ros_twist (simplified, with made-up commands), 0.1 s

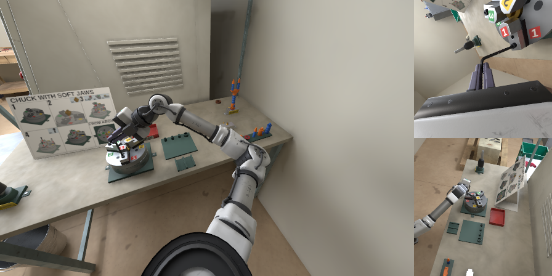R 670 262 210, -9 86 -50, -10 -51 -86, 5. Base. Camera 252 -14 547, 73 -12 -67, -16 -99 0

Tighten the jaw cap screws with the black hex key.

twist: {linear: {x: -0.014, y: 0.002, z: -0.008}, angular: {x: 0.09, y: -0.20, z: -0.01}}
gripper: {position: 0.000}
cmd_vel: {linear: {x: 0.000, y: 0.000}, angular: {z: 0.00}}
